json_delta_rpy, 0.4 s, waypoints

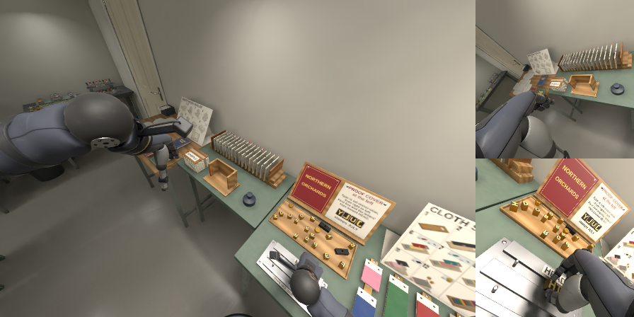R 300 -261 895, 0 0 -100, 67 -75 0, 7, tips 15 31 124, 16 61 125, 7 45 63, -10 42 56, -22 42 51. L 458 144 1320, 0 0 -100, -100 0 0, 96, tips 15 12 123, 21 -106 124, 4 -106 125, -13 -107 122, -28 -104 102. Base. Camera 135 -8 1616, 76 -7 -65, -10 -100 0

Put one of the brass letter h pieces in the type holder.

{"right": {"position": {"x": -0.2, "y": 0.1, "z": 0.2}, "rotation": {"roll": 0.1, "pitch": 0.0, "yaw": 0.1}, "grip": 0.06, "thumb": {"thumb_x": 0.0, "thumb_y": -1.0, "thumb_z": 0.0}, "index": {"index_x": 0.0, "index_y": 1.0, "index_z": 0.0}, "middle": {"middle_x": -0.1, "middle_y": -0.8, "middle_z": 0.7}, "ring": {"ring_x": 0.0, "ring_y": -0.8, "ring_z": 0.0}, "little": {"little_x": 0.4, "little_y": 0.0, "little_z": -0.2}}, "left": {"position": {"x": 0.3, "y": 0.2, "z": 0.0}}}
